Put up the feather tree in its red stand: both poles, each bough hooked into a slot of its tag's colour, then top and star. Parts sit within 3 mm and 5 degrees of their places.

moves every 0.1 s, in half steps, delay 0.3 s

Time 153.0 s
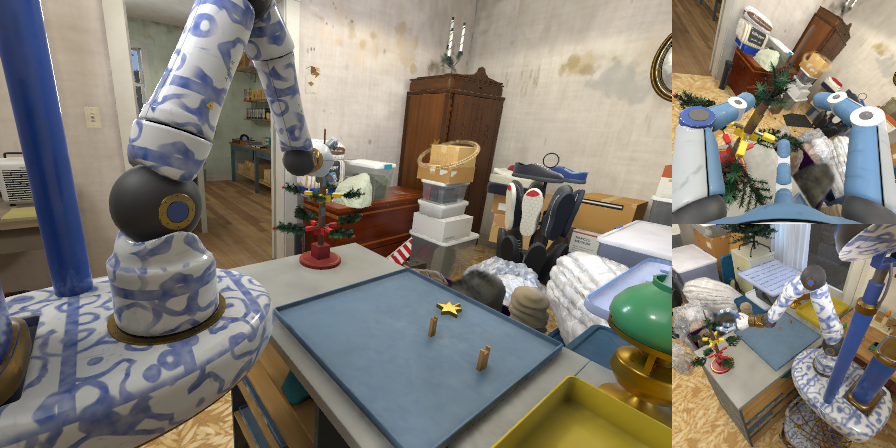C517 R495527493522514597598495479071t500457647i538522647m462522647e462452389

R596568442428506478500t500501500i501500500m499501500
R594570443430500484500
R594572443431496490500
R596576442435490495500m499500500
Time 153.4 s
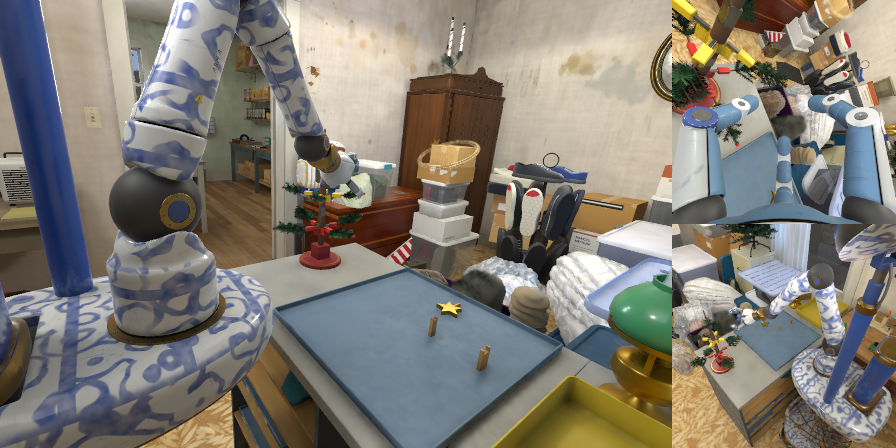C517 R514541479540549578590463477063t500460647i534520646m466520646e459450385

R598576440438484502500
R596576439443478509500
R595574440449474514500
R595574440453470516500
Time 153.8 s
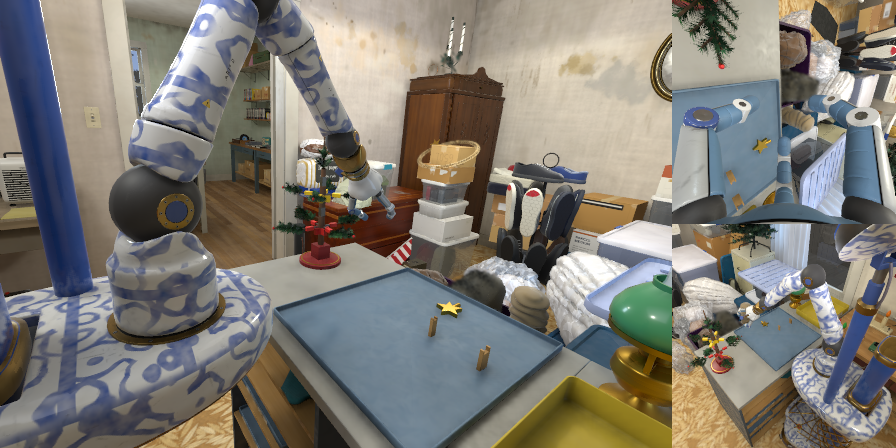C517 R533557466543576549587450503063t500461646i534519646m466520646e468455390

R598576440456464521500
R596576439463462524500
R596576439470460526500
R591572442474460526500
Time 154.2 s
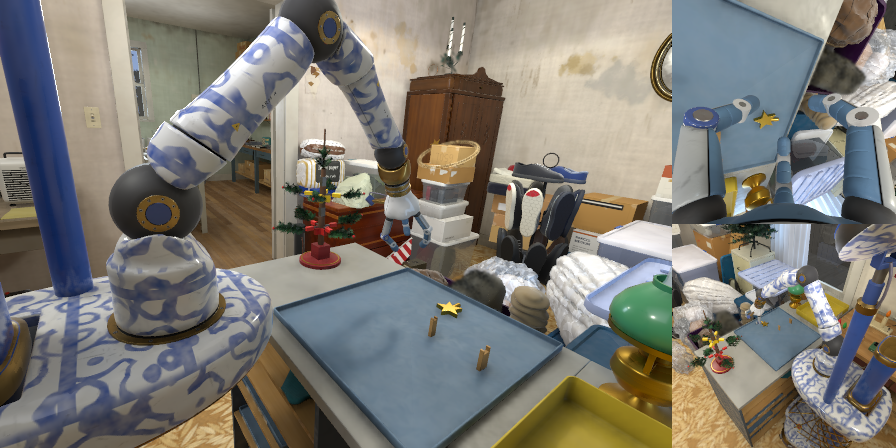C517 R553573453528593522586465536063t500460646i535519646m465520646e492468388

R571556455481466518500
R547538466488478511500
R523516484495488503500
R508506494
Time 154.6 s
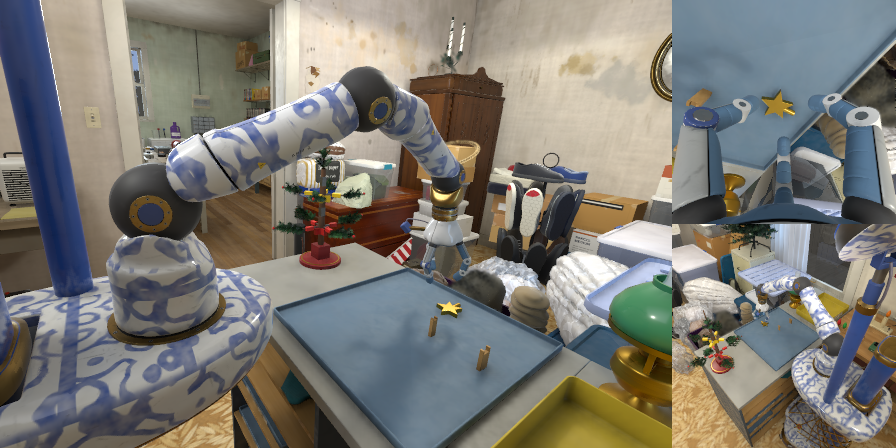C517 R572588440506600505576493565063t500460646i535519646m465520646e513494387

R501500502499500498500
R500498500
hold
hold
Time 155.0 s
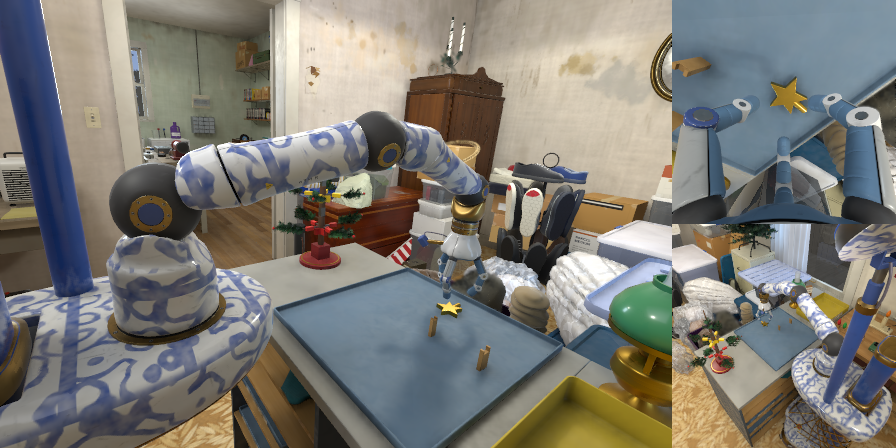C517 R578594435500600500568500573063t500460646i535519646m465520646e517506389

R500506500
R500516500
R500530500500498500500
R498542501
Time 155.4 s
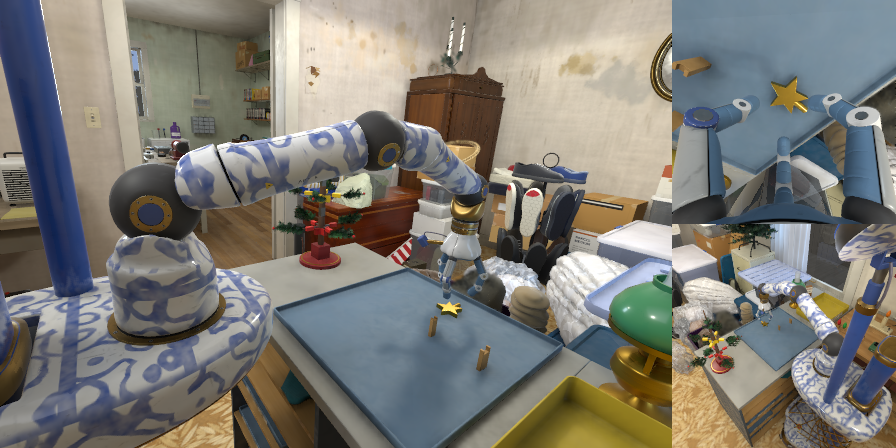C517 R578594435500600500568500573063t500460646i535519646m465520646e517506389

R498548501
R500546500
R500534500
R500524500
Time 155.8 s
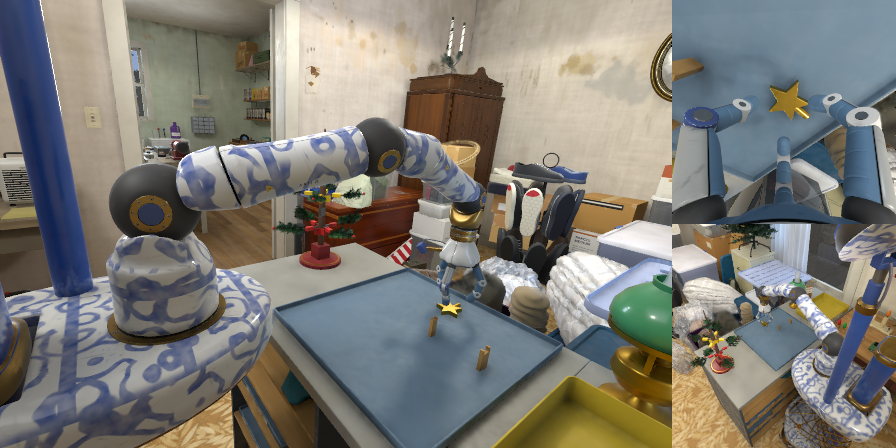C517 R578600435500600499568500573063t500460646i535519646m465520646e518509390

hold
hold
hold
R498500501t500505500i496498500m504498500
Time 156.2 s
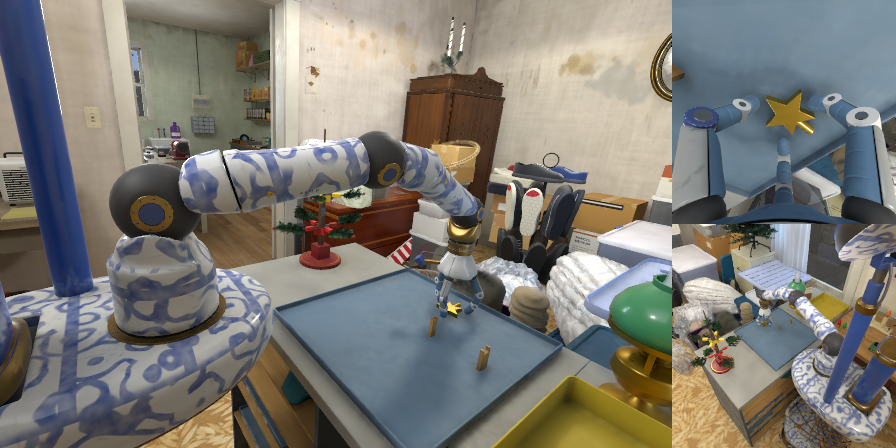C517 R578607435500600499568500573063t500460646i535519646m465520646e518514390

hold
Rt500505500i496498500m504498500
Rt500505500i496498500m504498500
Rt500505500i496498500m504498500
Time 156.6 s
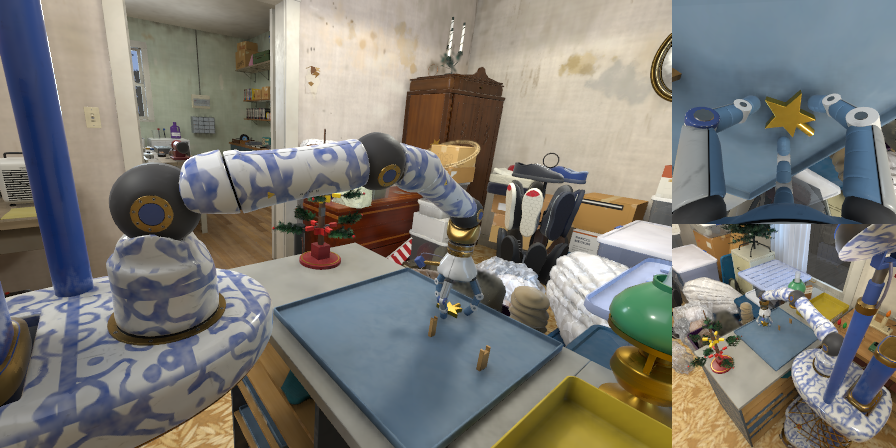C517 R578608436500600500568500573060t500463646i533519646m467519646e518514391

Rt500505500i496498500m504498500
Rt500505500i496498500m504498500
Rt500505500i496498500m504498500
Rt500505500i496498500m504498500
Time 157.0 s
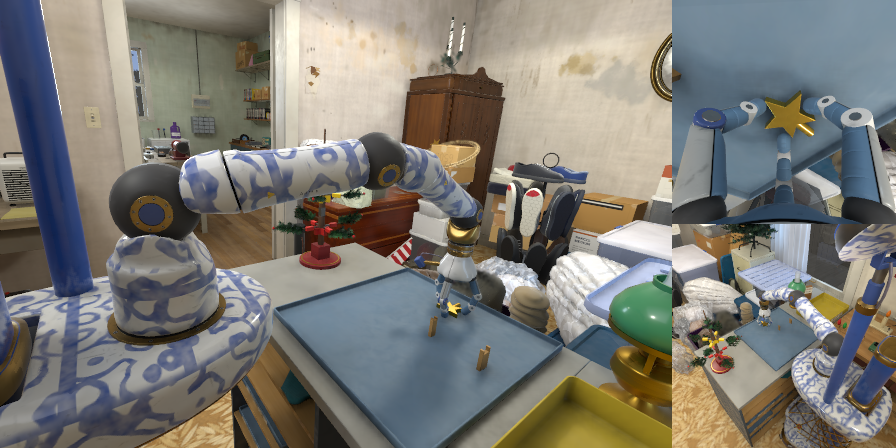C517 R578608436500600500568500573048t500469646i528516646m471516646e518514391

Rt500505500i496498500m504498500
Rt500499500i501500500m504498500
Rm504498500
Rt500503499i496497499m502499499
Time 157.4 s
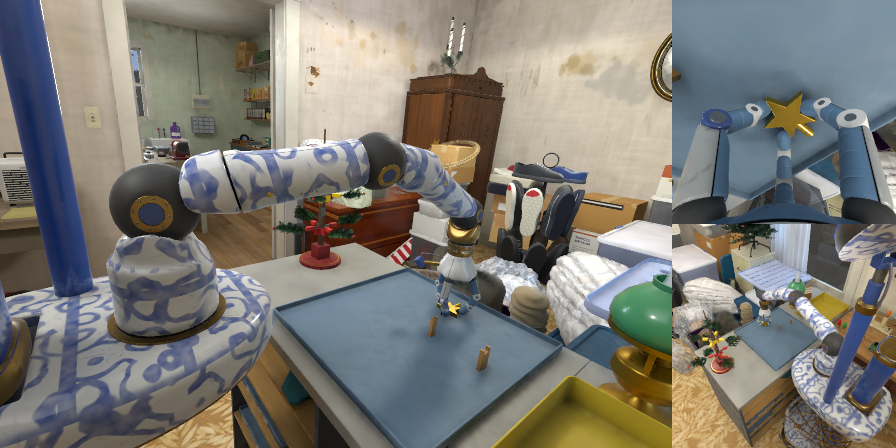C517 R578608436500600500568500573039t500474647i525515646m476514646e518514391

Rt500508498i491495497m506497497
Ri490495497m506497497
hold
Ri491494497
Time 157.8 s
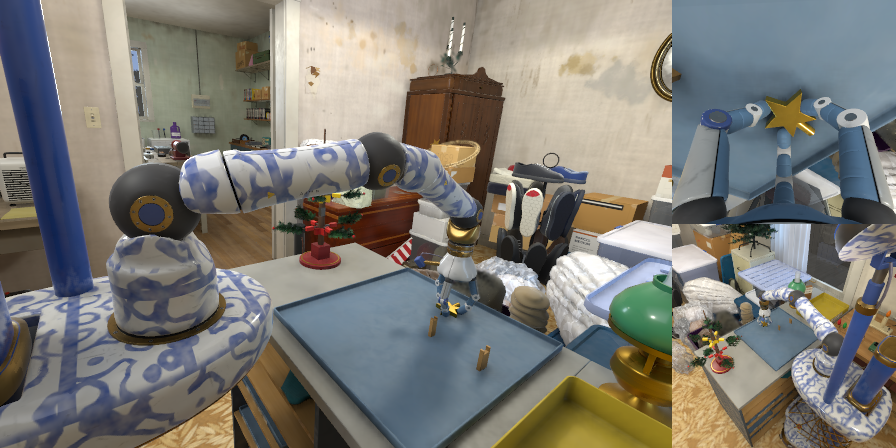C517 R578608436500600500568500573037t500475646i525514647m478512646e518514391

Ri491493497m504500499
R500490500
R500474500
R500452500
R500428500m505501499
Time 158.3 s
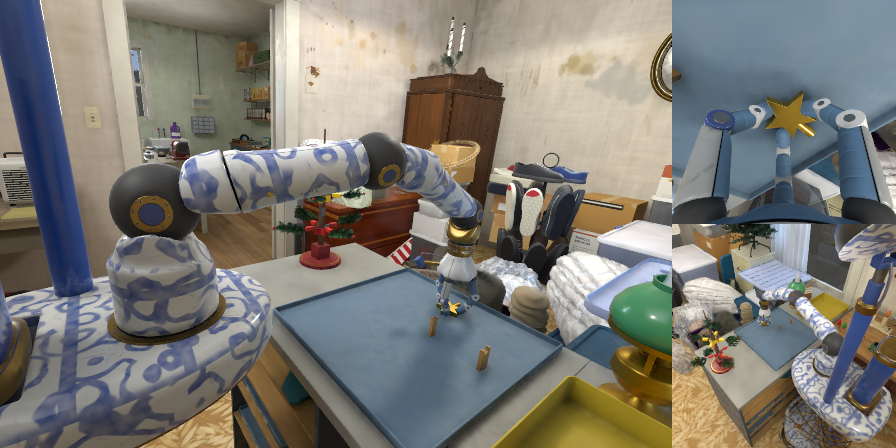C517 R578608436500600500568500573033t500478646i524515646m480510645e518514391

R502424499
R502438499
R500464500
R500484500i491493496m504502499
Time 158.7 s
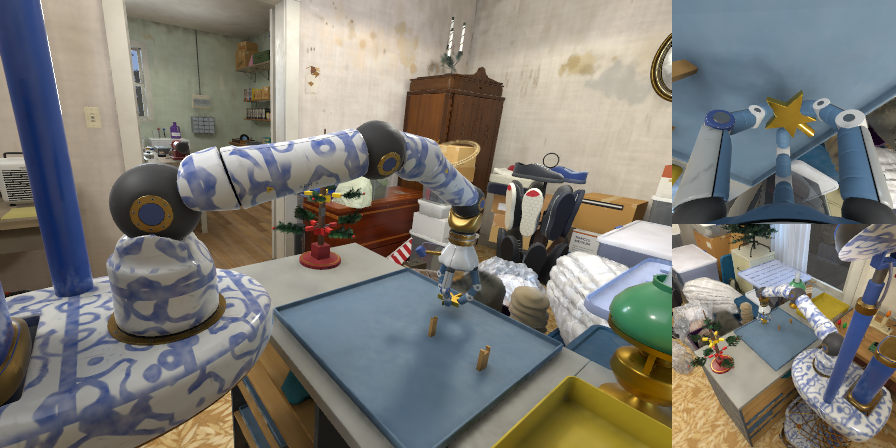C517 R578599436500600500568500573033t500478646i524515647m480510645e517508390

hold
hold
hold
R487484506508510501500e500480480
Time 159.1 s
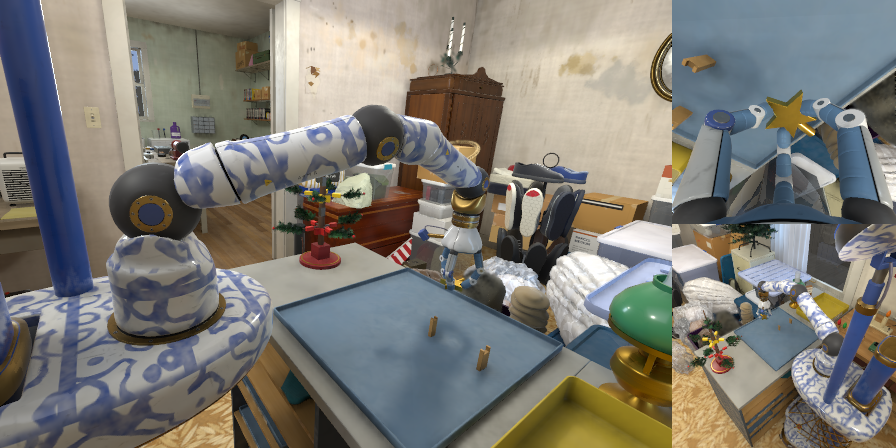C517 R578590436500600500568500573033t500478646i524515647m481511645e516504389

R473466517520522503500
R452438532531540505500i490492495m505502499
R433422548539554507500t500505498i489492495m506501499
R423412555543562509500t500506497i488491494m507501498
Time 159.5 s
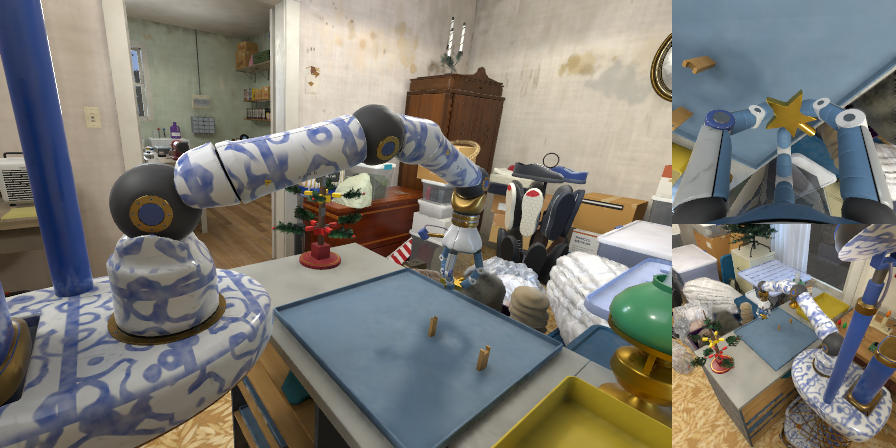C517 R578589436500600501570499572033t500478646i525514647m481511645e516502388

R421410554545564512500t500507497m507500498
R419408555545566512500i488492495
R419408555545568512500t500506498
R419406558548570512500
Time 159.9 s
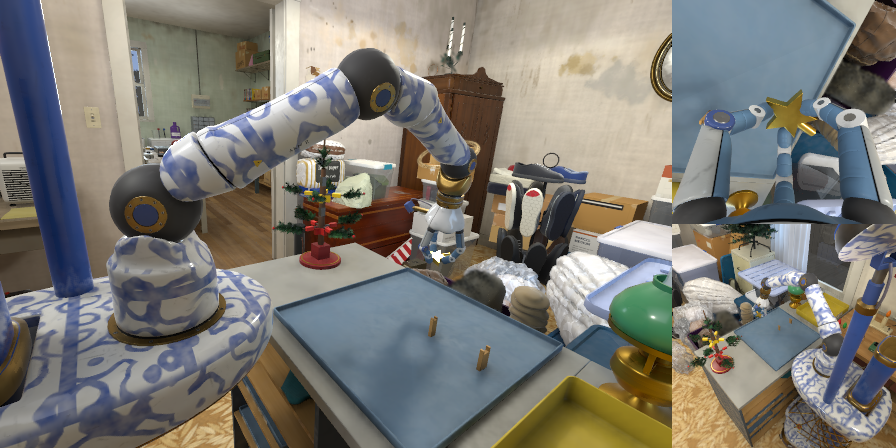C517 R565574446502596526590487541032t500478646i525514646m481512645e509483378

R420408557552570514500
R421408558554566518500
R423408557556562519500
R423408557558558520500
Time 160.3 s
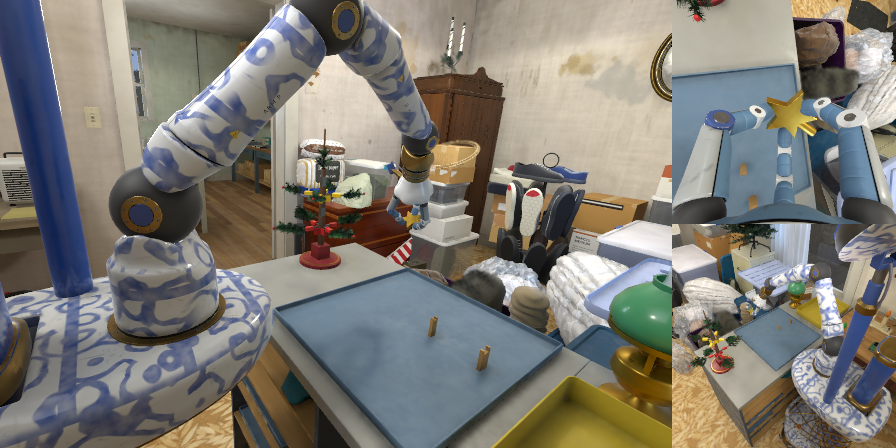C517 R549555458515584553599490489032t500479646i525514646m482512645e493464371

R423410555559554521500
R422410553561550523500e476486483
R422408556562546522500e480488500
R417408559565544522500e489494515
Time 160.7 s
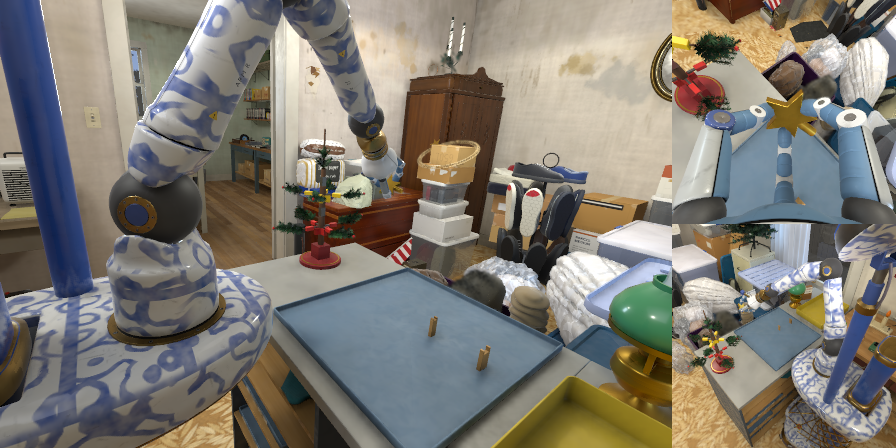C517 R533535471534562571583515446032t500479646i525514646m482512645e478453366

R417408559568542523500e499502533
R418410561568540523500
R419408562569540525500
R422410563571540523500
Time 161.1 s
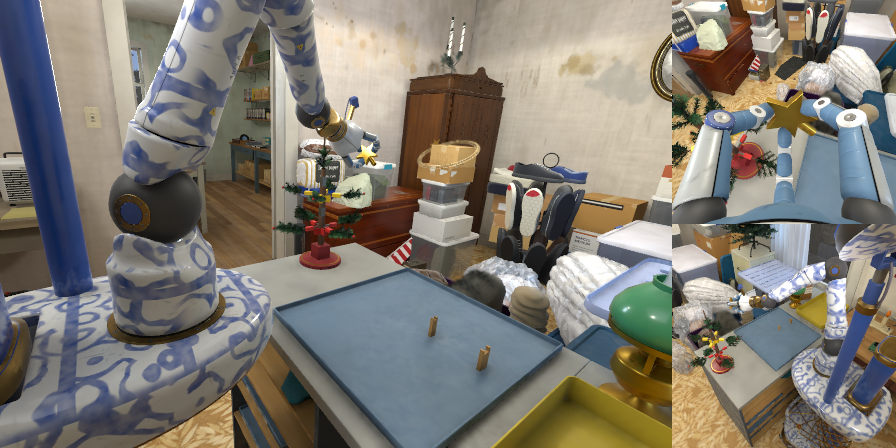C517 R517516482553536577555554436032t500479646i525514646m482512645e473451366

R424416559568542523500
R439438546554534518500
R458458530538524512500t500505498i487492494m506501498
R482478516521514505500
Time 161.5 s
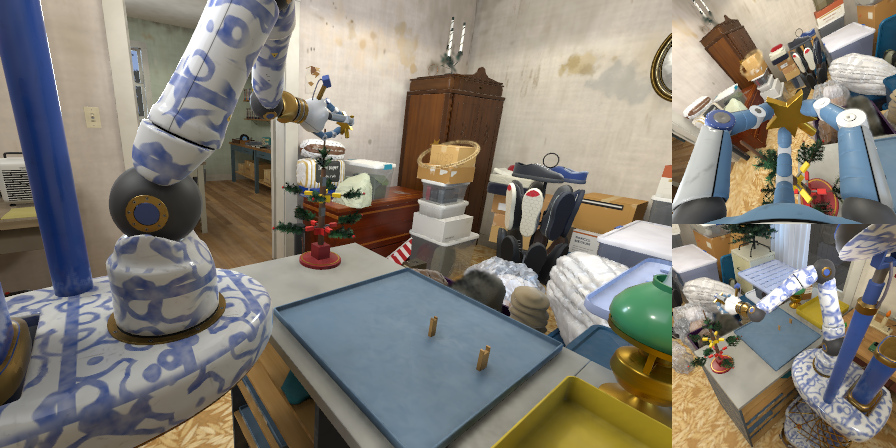C517 R503499492569514571530584455032t500479646i525514646m482512645e475454380

hold
hold
Rt500502499i490494497m502501500
hold
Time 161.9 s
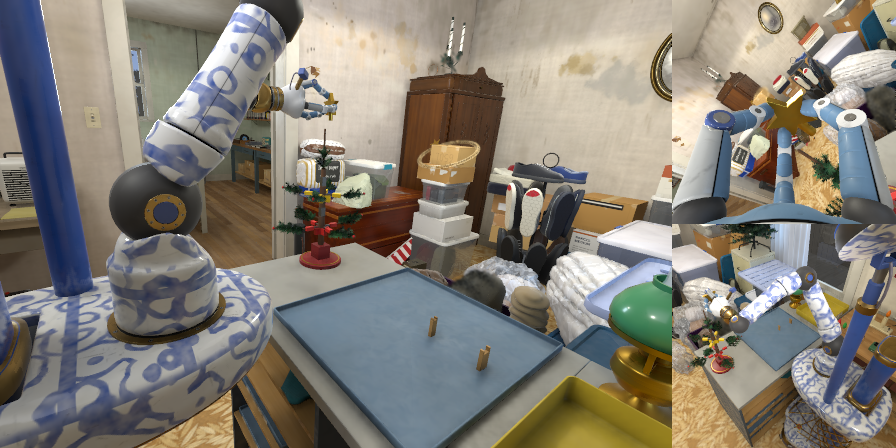C517 R492486500583500556511598483032t500479646i525515646m482512645e474460396

R497504510
R493508522501498502500i488493495
R488514538501496502500
R483518549500496503500
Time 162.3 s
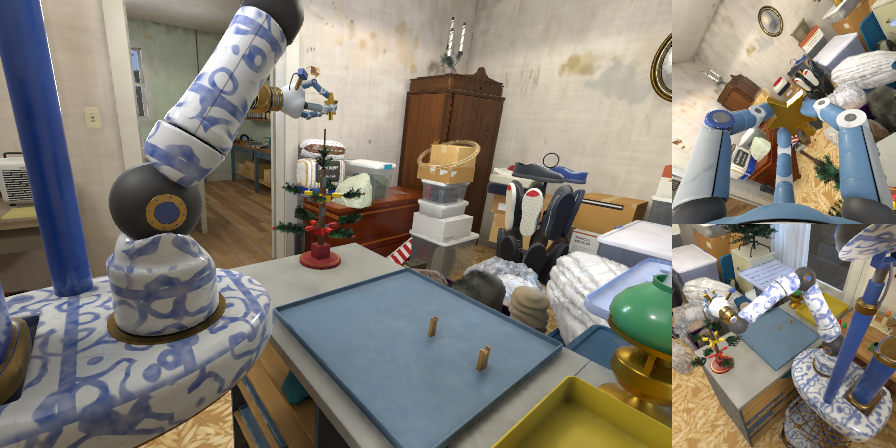C517 R492486500583500556512598483033t500478646i525515646m481512645e474460396

R484518543500496503500i490493496
R489514530501496502500
R495506513
R498500504
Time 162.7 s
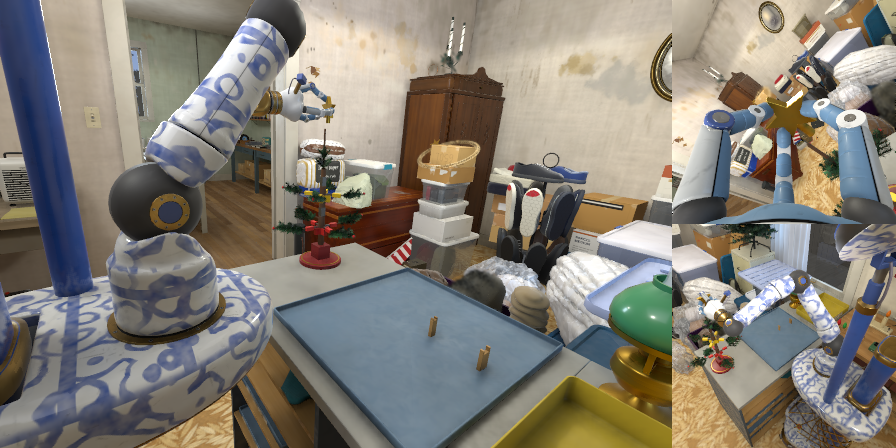C517 R490489508582501557510598484033t500478646i524515646m480511646e474464403

hold
hold
hold
hold
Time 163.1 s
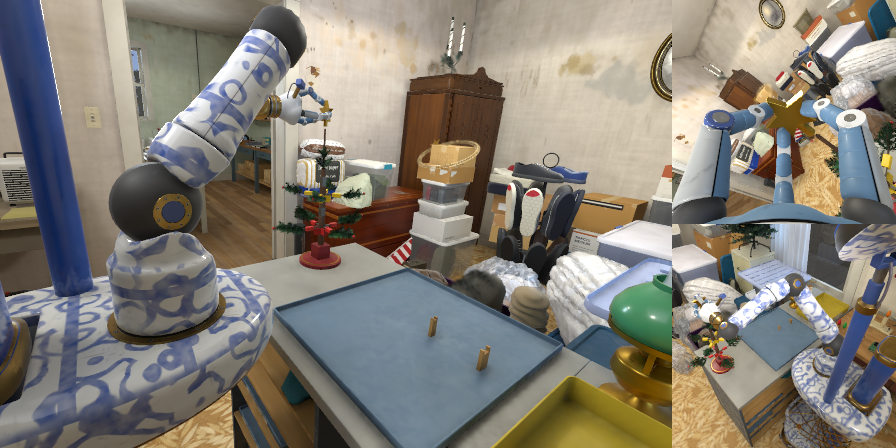C517 R488491512581501559510598485033t500478646i524515646m480511646e474466406

R500500497
R498502494
R499504491
R499506496
hold
R502504503
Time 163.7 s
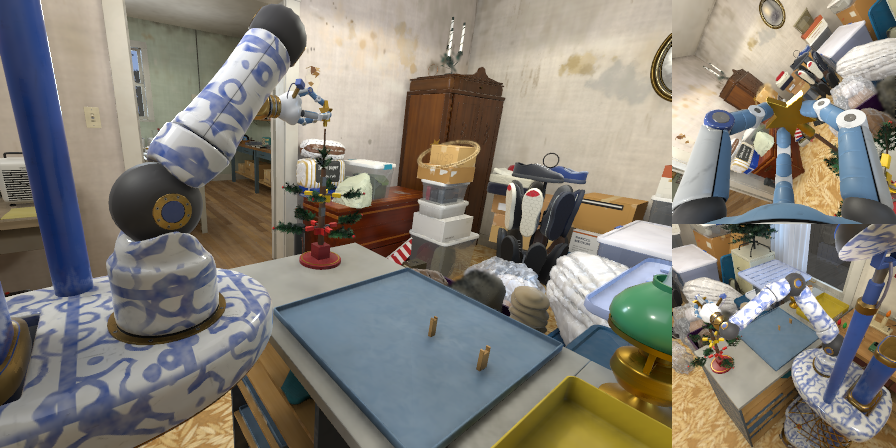C517 R488491511581501559510598485033t500478646i524515646m480511646e474466406

R502504503
R502506503
R502504503
R501504502
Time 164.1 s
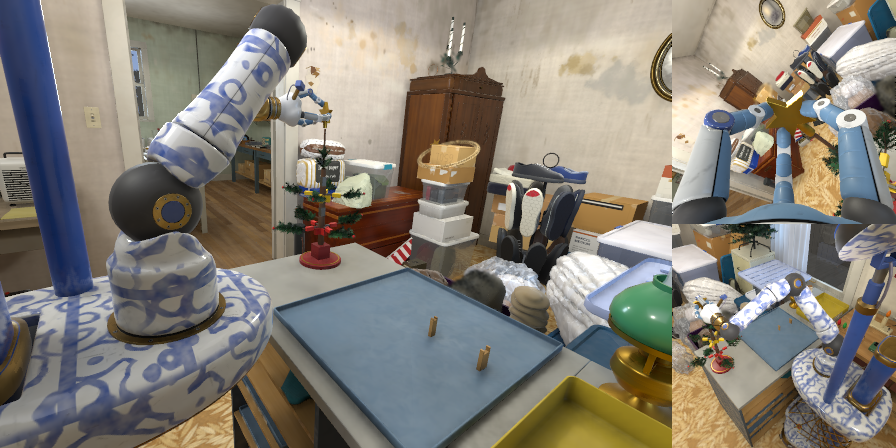C517 R488492511581501559510598485033t500478646i524515646m480511646e475466406

R500504500
R499508498499500498500
R499510498496500498500
R499512498496498498500i491492496m504502499
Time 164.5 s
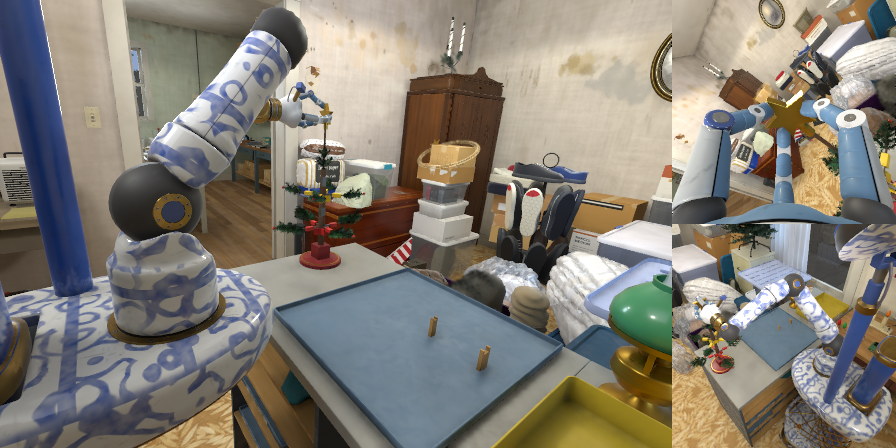C517 R489493511581501559510598485033t500478646i524515646m480511646e475467407

R500512500
R500510500
R498510501
R500510500
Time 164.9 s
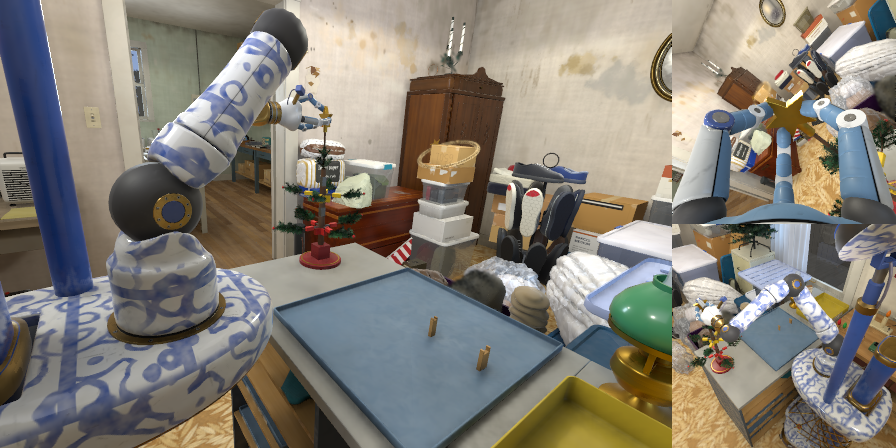C517 R488495511581501559511598483033t500478646i524514646m480511646e475467407

R500512500
R500512500
R499510498
hold
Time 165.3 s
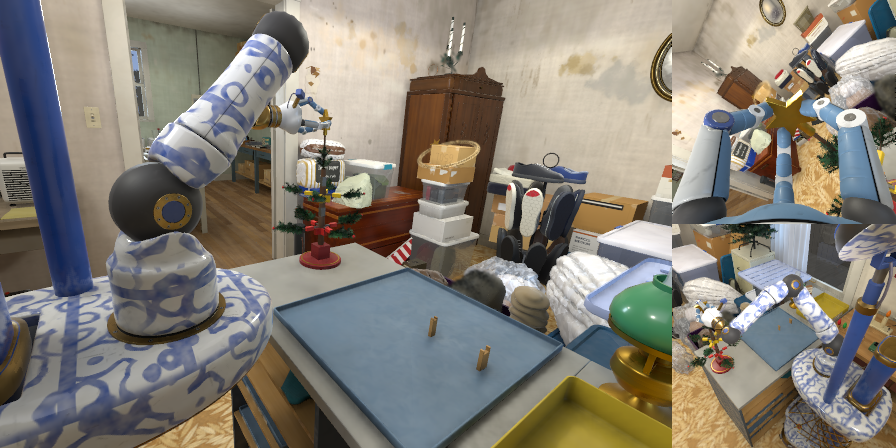C517 R489498511581501559511598483033t500478646i525514646m481511645e475468408

R502502499
Rt500505499i488493496m504502499
Rt500504499
Rt500506498i487493495m505502498
R494500495t501507497m507501498
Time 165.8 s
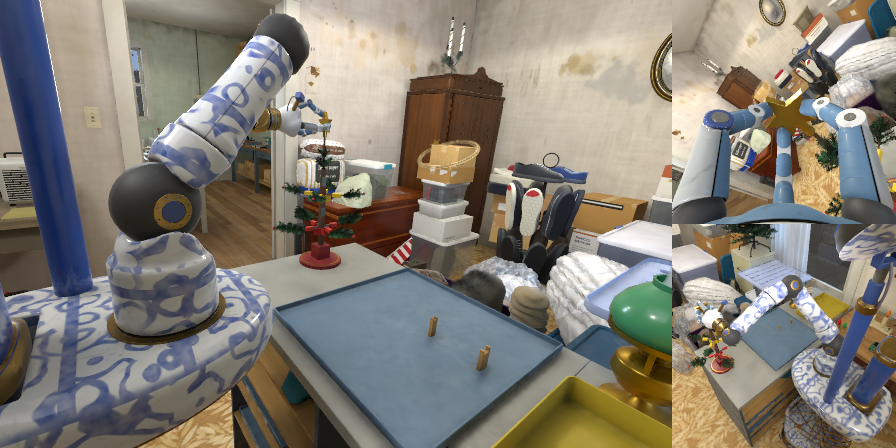C517 R488499511581501559511598483033t500477646i525513646m481511645e476469408

R486500490m506501498e500500497
R484500487
R486500490
R496500498
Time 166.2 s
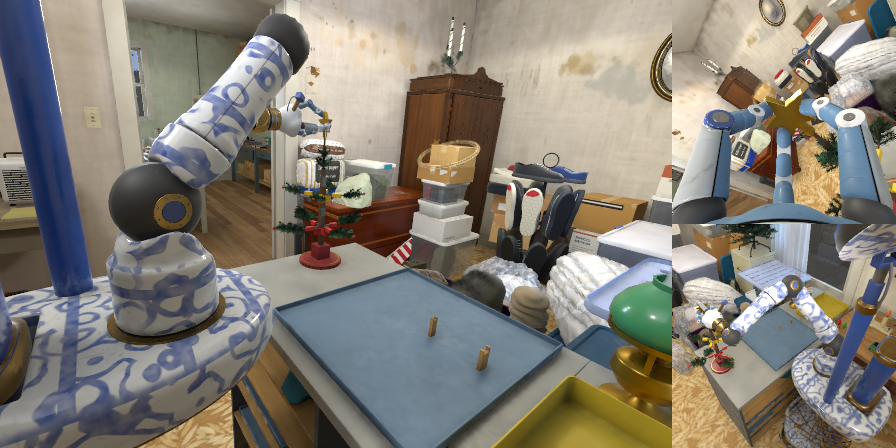C517 R488499511581501559511598483032t500477646i525513646m481511645e475469408

R506500505
R513500508t500503499i491495496m502503500
R513500508t500502500i493496498m502502500
R509500506t500501500i497499499m501501500
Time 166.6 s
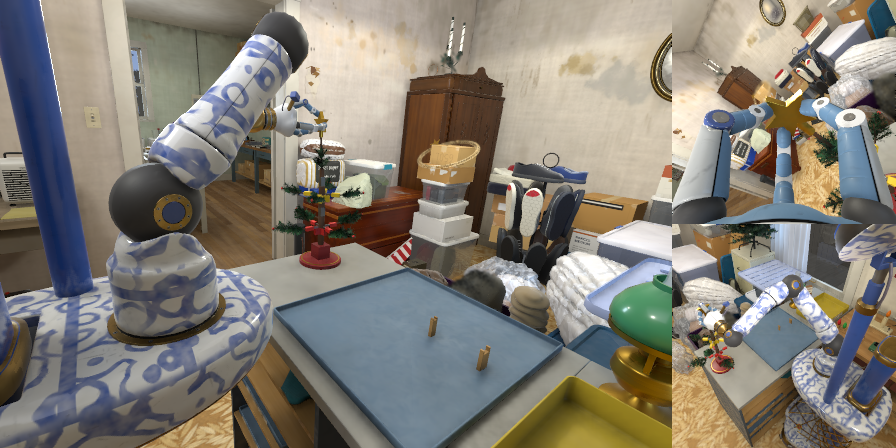C517 R485499509580501559511598483032t500478645i525514646m481511645e475468408

Rt500500499i500500501m500500499
Rt500499500i501500500m499501500
Rt500498500i501501500m498501500
Rt500497500i501501499m497502500
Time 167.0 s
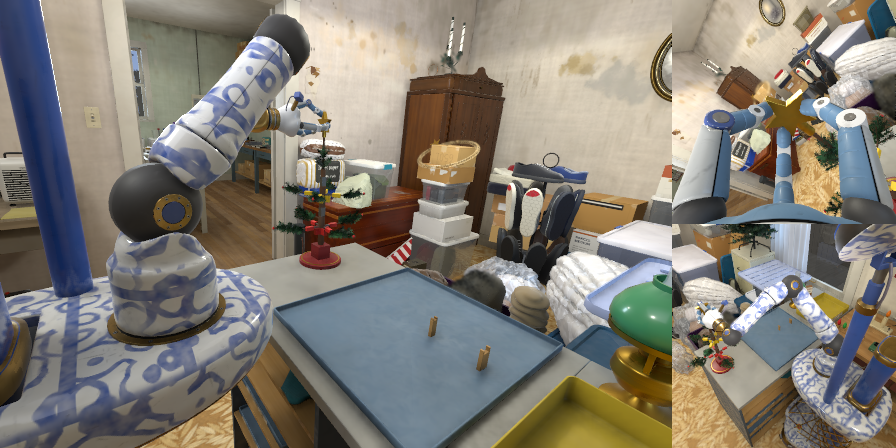C517 R488499511581501559511598483033t500477646i525514646m481511645e476469408

Rt500493500i504503500m494504501
Rt500493500m494504501
Ri502502500m495504501
Rt500497501i499500500m497502501
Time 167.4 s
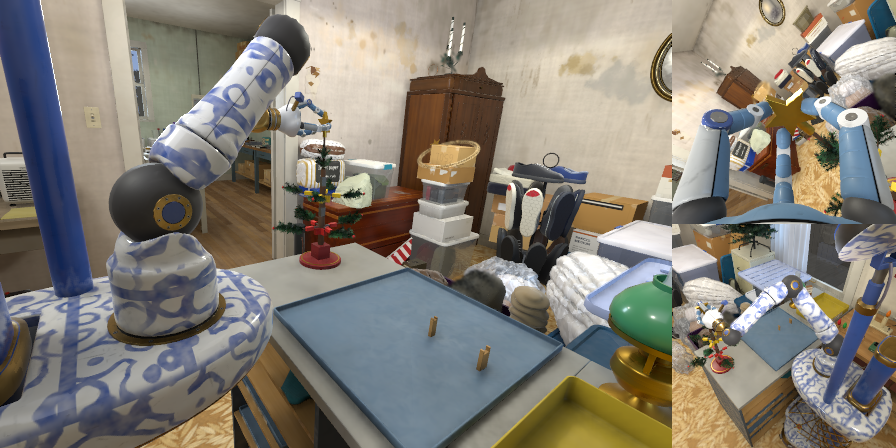C517 R488499511581501559511598483037t500475646i527515647m479511645e476469408

Rm498502501
hold
hold
Rm499500500
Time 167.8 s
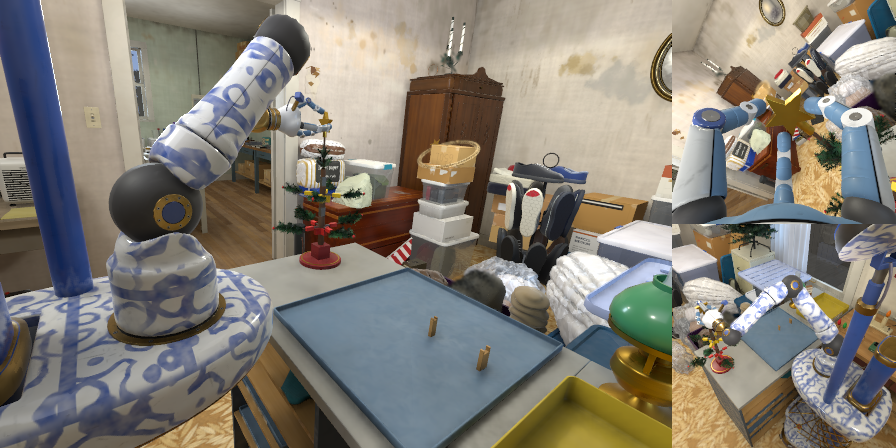C517 R488499511581501559511598483049t500468647i529517647m473516646e476469408

hold
R499500498t500498500i502501500m498501500
R494500495t500492500i506504500m493504500
R487498489t500487500i511506500m489507500
R479498481t500483500i514508500m485509500
R471498469t500482500i516509500m484509500
R470498455t500487500i512507500m488507500
R475498444
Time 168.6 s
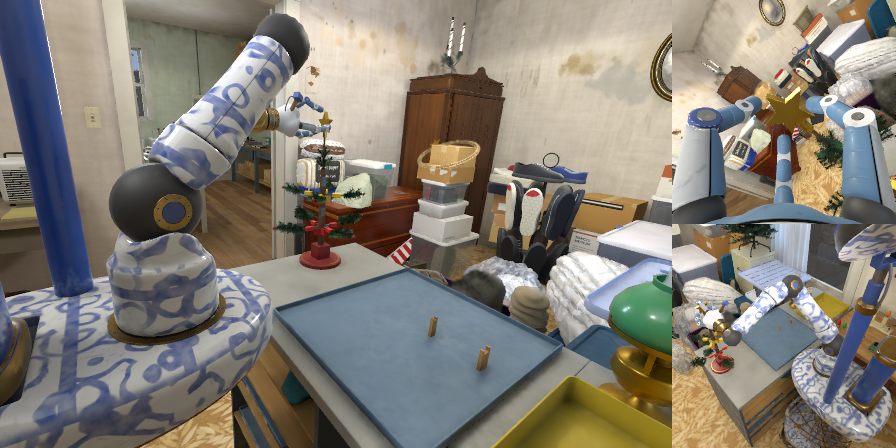C517 R487499510580501559511598483062t500461647i534520647m466519647e476469408

R484498433
R492498430
R497498443e499478464
R499500464
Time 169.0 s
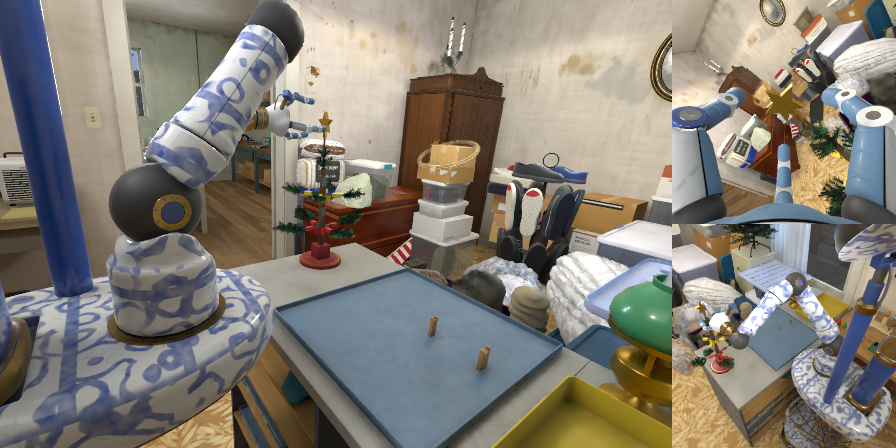C517 R481499501580501560512598483097t500443647i549528647m451528647e473464403

R500500483
hold
hold
hold
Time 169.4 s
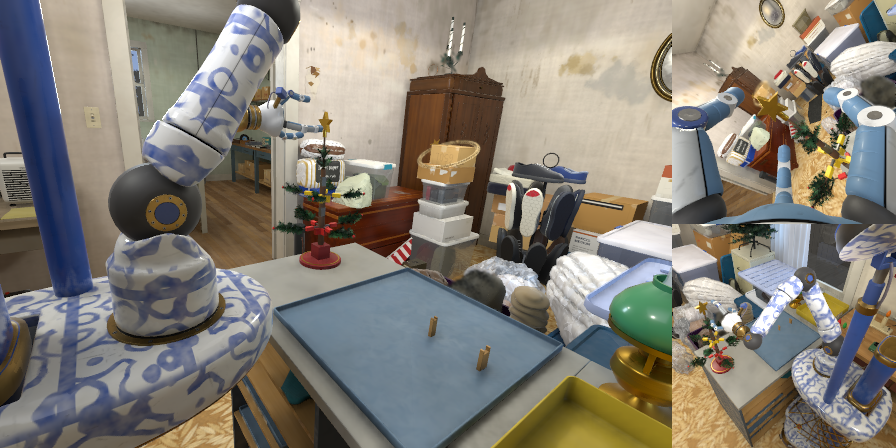C517 R479499490580501560512598483099t500443647i549529647m450529647e473459396

hold
hold
hold
hold
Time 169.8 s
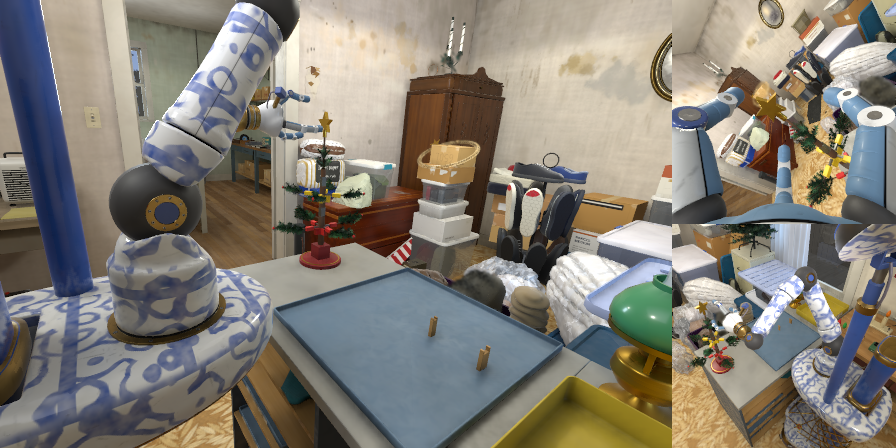C517 R479499489581501559511598483099t500443647i549529647m450529647e472459395

hold
hold
hold
hold
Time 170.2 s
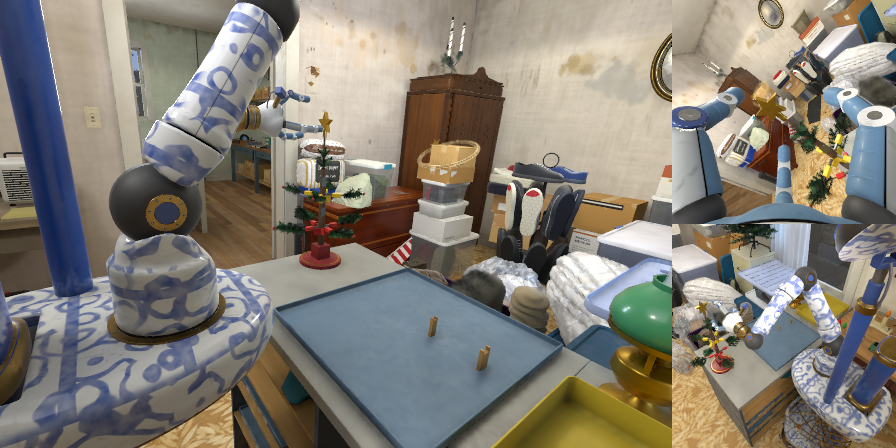C517 R479499489581501559511598483099t500443647i549529647m450529647e472459395

hold
hold
hold
hold
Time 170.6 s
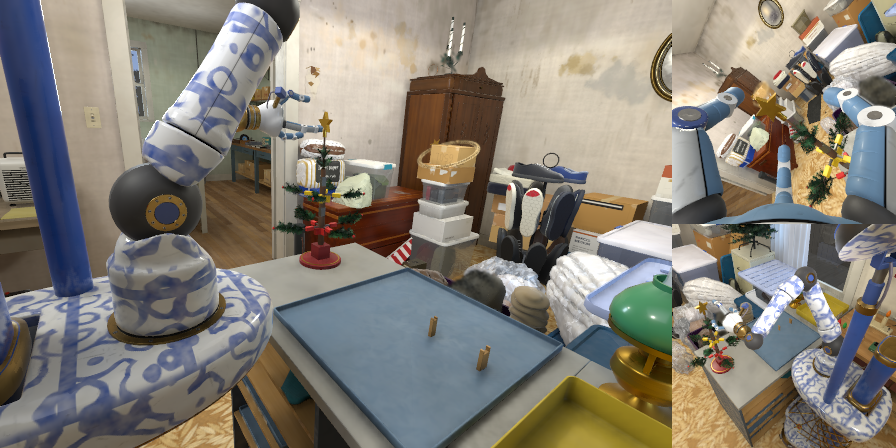C517 R479499489581501559511598483099t500443647i549529647m450529647e472459395

done
